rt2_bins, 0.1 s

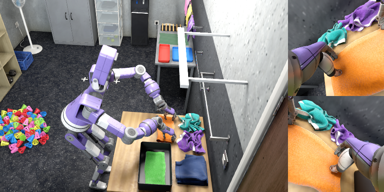R 626 -53 803, 1 0 -100, 100 -1 1, 43, tips 15 17 125, 21 75 125, 4 75 125, -13 77 122. L 630 153 804, 1 0 -100, -100 1 -1, 43, tips 15 -17 124, 21 -75 125, 4 -75 124, -12 -77 122. Base. Camera 514 -1389 2391, -5 75 -66, 100 9 2

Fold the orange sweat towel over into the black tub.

0 128 128 128 128 128 128 131 128 128 128 128 128 128 128 129 127 128 128 128 128 128 128 128 128 128 131 128 128 129 128 128 128 128 127 129 128 128 128 128 128 128
